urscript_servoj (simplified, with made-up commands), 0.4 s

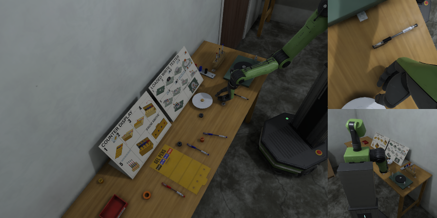R joints 24 7 67 -74 -153, 605 -282 48, 73 -37 -57, -48 30 -82, 16, tips 15 31 125, 24 62 125, 6 62 125, -10 40 66. Torso joints 820. Base. Camera 1193 549 1294, -14 -58 -80, -92 38 -11
servoj([0.4236, 0.1207, 1.1705, -1.2919, -2.6707])
rq_move(213)
set_thumb([0.015, 0.031, 0.125])
set_index([0.024, 0.062, 0.125])
set_middle([0.006, 0.062, 0.125])
set_ring([-0.010, 0.040, 0.066])
set_torso([0.820])
set_base([0.000, 0.000, 0.0000])

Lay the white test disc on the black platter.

servoj([0.4304, 0.1164, 1.1542, -1.2843, -2.7840])
rq_move(212)
set_ring([-0.010, 0.040, 0.067])
set_base([0.000, 0.000, -0.0002])
